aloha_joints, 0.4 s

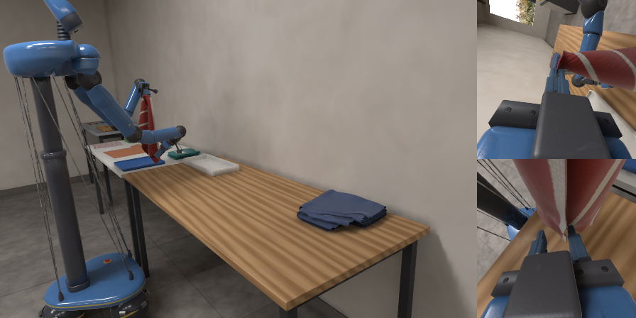R joints -13 27 64 44 -113 -111, 468 17 154, -51 54 -67, 73 69 0, 40. L joints 12 32 115 96 -115 -117, 472 92 533, -12 -94 -31, -10 32 -94, 2. Torso joints 781. Base. Camera -268 -2030 628, 53 81 -24, 83 -56 -5
[0.203, 0.556, 2.004, 1.674, -2.012, -2.046, 0.02, -0.220, 0.468, 1.112, 0.764, -1.969, -1.943, 0.43, 0.781, 0.000, 0.000, 0.000]

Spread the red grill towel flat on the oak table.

[0.203, 0.556, 2.003, 1.674, -2.012, -2.045, 0.00, -0.231, 0.455, 1.124, 0.768, -1.962, -1.935, 0.43, 0.781, 0.000, 0.000, 0.000]
